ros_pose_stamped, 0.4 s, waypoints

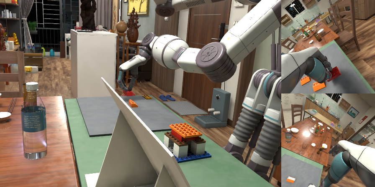R 639 -188 514, 0 0 -100, 100 0 0, 119, tips 21 -14 152, 30 130 154, 6 130 155. L 582 -255 80, -1 -1 -100, -98 -17 1, 3, tips 21 -47 153, 33 -68 155, 9 -72 155. Camera 779 1088 398, -19 -95 -25, -98 18 5
right_pose: {position: {x: 0.6394, y: -0.1877, z: 0.5136}, orientation: {x: 0.707, y: 0.707, z: -0.002, w: 0.001}}
right_gripper: {position: 0.1190}
right_thumb: {thumb_x: 0.0213, thumb_y: -0.0136, thumb_z: 0.1519}
right_index: {index_x: 0.0300, index_y: 0.1296, index_z: 0.1536}
right_middle: {middle_x: 0.0057, middle_y: 0.1303, middle_z: 0.1545}
left_pose: {position: {x: 0.5817, y: -0.2549, z: 0.0804}, orientation: {x: 0.766, y: -0.643, z: -0.002, w: 0.007}}
left_gripper: {position: 0.0029}
left_thumb: {thumb_x: 0.0210, thumb_y: -0.0470, thumb_z: 0.1531}
left_index: {index_x: 0.0331, index_y: -0.0685, index_z: 0.1546}
left_middle: {middle_x: 0.0087, middle_y: -0.0721, middle_z: 0.1546}

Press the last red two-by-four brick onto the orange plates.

right_pose: {position: {x: 0.6394, y: -0.1872, z: 0.5134}, orientation: {x: 0.707, y: 0.707, z: -0.002, w: 0.001}}
left_pose: {position: {x: 0.5542, y: -0.1027, z: 0.1011}, orientation: {x: 0.769, y: -0.639, z: -0.004, w: 0.004}}
left_gripper: {position: 0.0001}
left_thumb: {thumb_x: 0.0225, thumb_y: -0.0604, thumb_z: 0.1489}
left_index: {index_x: 0.0318, index_y: -0.0621, index_z: 0.1522}
left_middle: {middle_x: 0.0083, middle_y: -0.0658, middle_z: 0.1519}
